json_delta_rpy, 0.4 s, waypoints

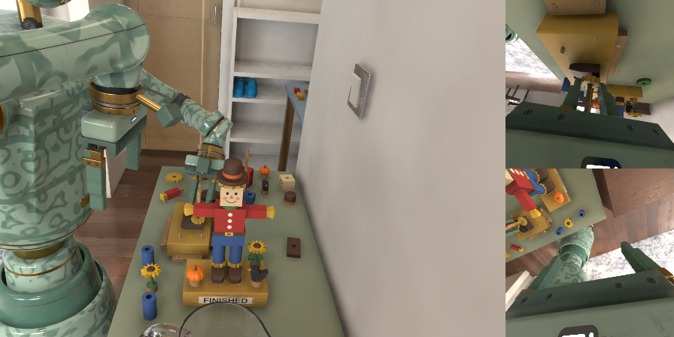R 361 -243 325, -9 0 -100, 0 -100 0, 110. L 416 67 81, -5 -63 -78, 100 -9 1, 31. Base. Camera 604 -717 635, -7 88 -48, 99 12 8

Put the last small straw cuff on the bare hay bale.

{"right": {"position": {"x": 0.3, "y": -0.3, "z": -0.2}}, "left": {"position": {"x": 0.4, "y": 0.0, "z": -5.4}, "rotation": {"roll": 0.1, "pitch": 0.0, "yaw": 0.1}, "grip": 0.23}, "base": {"forward": 0.0, "left": -0.1, "turn_left": 0.0}}
